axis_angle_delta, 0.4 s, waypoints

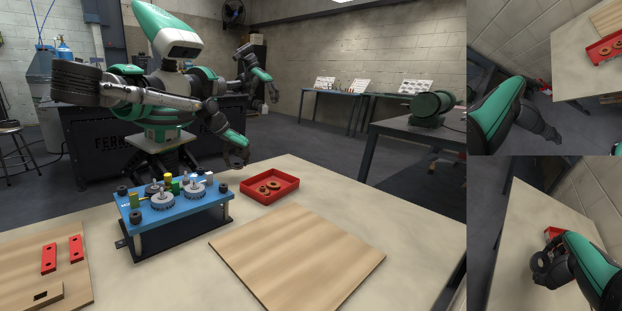R 442 -73 65, 0 0 -100, 73 68 1, 28, tips 16 18 124, 15 76 125, 6 45 63, -10 42 56, -22 42 51. L 379 228 252, 1 0 -100, -100 0 -1, 96, tips 15 12 123, 21 -106 124, 4 -106 125, -13 -107 122, -28 -104 102. Base. Camera 822 -707 383, -49 79 -36, 84 54 3

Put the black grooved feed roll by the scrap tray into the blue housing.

right position: -0.1 -12.2 8.3; rotation: -0.02 0.02 1.00 16.4; gripper: 1.3; thumb: 0.1 1.8 -0.3; index: 0.2 -1.8 -0.3; middle: 0.0 0.0 0.0; ring: 0.0 0.0 0.0; little: 0.1 -0.1 0.1
left position: -0.1 0.0 0.0
base: 0.0 0.0 0.0
